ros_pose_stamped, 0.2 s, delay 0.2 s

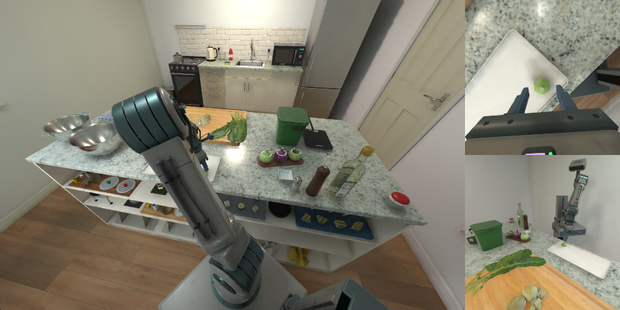R 480 -188 74, -3 -18 -98, -99 13 0, 55. Base. Head -45 42. Camera -17 91 638, 53 -52 -67, -70 -71 0
pose: {position: {x: 0.4805, y: -0.1884, z: 0.0741}, orientation: {x: 0.659, y: -0.747, z: 0.058, w: 0.070}}
gripper: {position: 0.0554}
base: {forward: 0.0000, left: 0.0000, turn_left: 0.000}
head: {pan: -0.778, tilt: 0.730}

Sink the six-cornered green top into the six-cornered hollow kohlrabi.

pose: {position: {x: 0.4822, y: -0.1900, z: 0.0372}, orientation: {x: 0.662, y: -0.744, z: 0.054, w: 0.065}}
gripper: {position: 0.0504}
